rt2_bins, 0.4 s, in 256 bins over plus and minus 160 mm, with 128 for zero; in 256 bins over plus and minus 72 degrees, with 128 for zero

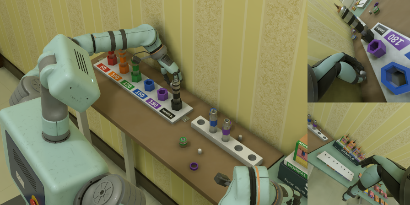R 317 -471 329, 0 0 -100, 100 0 0, 81, tips 13 -10 103, 18 89 104, 3 90 105. L 605 304 20, 7 3 -100, -38 92 0, 12, tips 13 -27 105, 20 -52 105, 5 -51 105. Base. Camera -212 -875 1237, 39 63 -67, 82 -57 -5

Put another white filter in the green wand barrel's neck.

0 128 128 128 128 128 128 0 128 128 128 128 128 128 128 128 128 128 128 126 128 128 128 236 128 125 127 128 130 128 128 130 128 128 128 128
